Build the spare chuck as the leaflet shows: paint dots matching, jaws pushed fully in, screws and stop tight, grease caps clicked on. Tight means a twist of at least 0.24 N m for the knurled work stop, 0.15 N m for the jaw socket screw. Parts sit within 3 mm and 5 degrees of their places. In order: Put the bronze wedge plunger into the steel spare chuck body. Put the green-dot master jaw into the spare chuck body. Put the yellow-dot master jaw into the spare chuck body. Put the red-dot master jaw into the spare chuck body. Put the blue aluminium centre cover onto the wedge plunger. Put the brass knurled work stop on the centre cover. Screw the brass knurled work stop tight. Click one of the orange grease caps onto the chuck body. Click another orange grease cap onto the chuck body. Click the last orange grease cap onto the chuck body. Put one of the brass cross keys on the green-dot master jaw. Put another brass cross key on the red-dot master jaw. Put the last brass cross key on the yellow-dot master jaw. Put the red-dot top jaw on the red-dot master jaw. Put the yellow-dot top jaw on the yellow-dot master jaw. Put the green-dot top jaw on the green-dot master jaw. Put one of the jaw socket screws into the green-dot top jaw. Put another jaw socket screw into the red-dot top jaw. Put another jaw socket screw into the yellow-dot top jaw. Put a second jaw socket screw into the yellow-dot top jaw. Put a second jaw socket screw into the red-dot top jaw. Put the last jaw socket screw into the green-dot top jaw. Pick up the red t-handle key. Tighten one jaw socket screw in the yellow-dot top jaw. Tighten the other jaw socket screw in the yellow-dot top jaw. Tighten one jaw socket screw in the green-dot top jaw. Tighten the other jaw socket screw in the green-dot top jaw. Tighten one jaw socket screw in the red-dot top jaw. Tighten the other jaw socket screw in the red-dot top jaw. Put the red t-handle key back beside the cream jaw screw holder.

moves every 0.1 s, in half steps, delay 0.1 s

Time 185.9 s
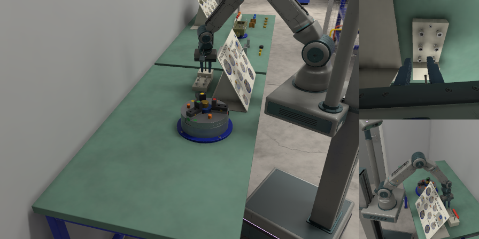C533 R526686648504596529401500514028e581565612

R515536553
R513526538
R508518525
R503510513
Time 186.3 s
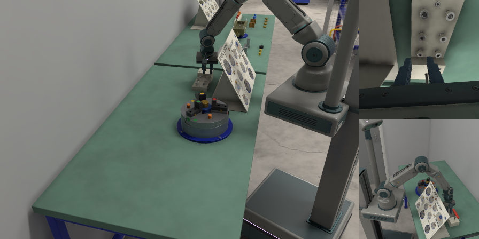C533 R528694659504595530401500512028e579571619

hold
hold
R500498498
hold
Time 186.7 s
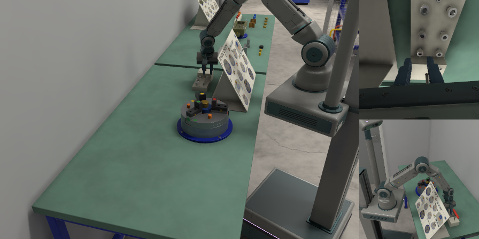C533 R529694659504595530401500512028e579571619

hold
R500508500
R498516500
R498524501
R498528501
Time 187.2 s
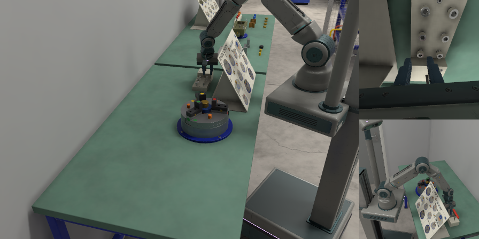C533 R528697659504595530401500512028e577573619

R498526500
R498518500
R500508500
hold
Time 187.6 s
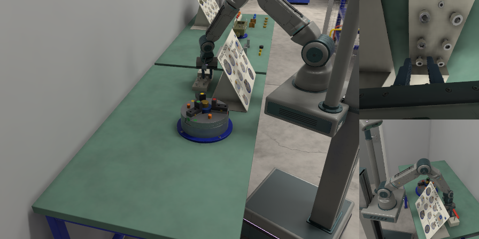C533 R528701659504595530401500512028e575576620

hold
R500500500500500502472
hold
hold
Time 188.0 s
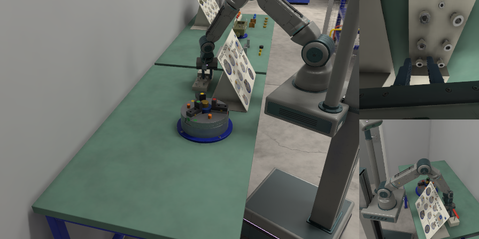C533 R528702659503595530401500512019e575576620

hold
R500498500
R500488500
R500474498
R498462491
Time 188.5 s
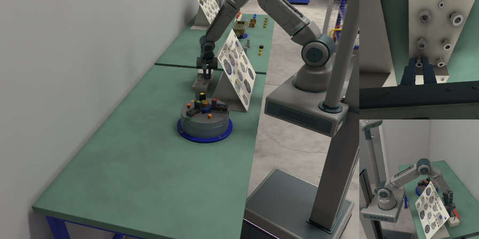C533 R528700659503595530401499512012e577574620

R494456482
R488450466
R485446453
R487440447
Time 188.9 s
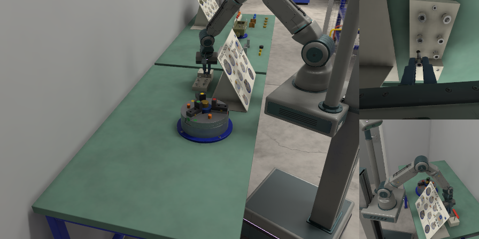C533 R526690654503595530401499512012e580567615

R488440443500502498500
R485454428
R480472406500502500500
R477480397500504500500
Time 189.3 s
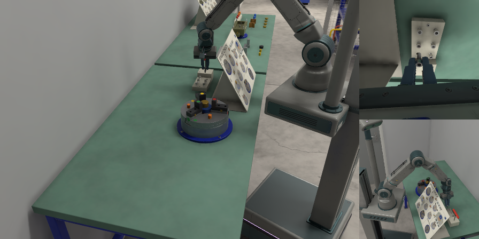C533 R523679639504595531401500513012e583561605

R477478397
R479480398500504500500
R477480395
R477478395498502500500
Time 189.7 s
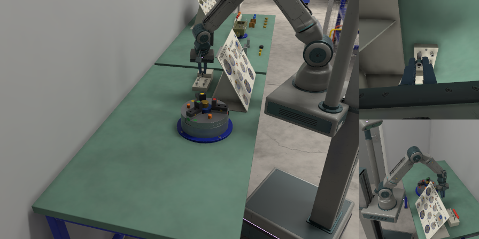C533 R519674617504595531401499516012e581559595

R477478397498504500500
R477480397
R477480395500502500500
R479480396500504500500
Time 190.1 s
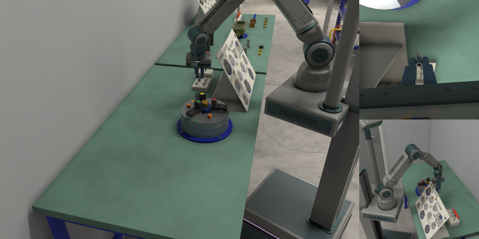C533 R515670596505595530402499517012e580559588

R479478398
R477478397500502500500
R477478397500504500500
R477480395
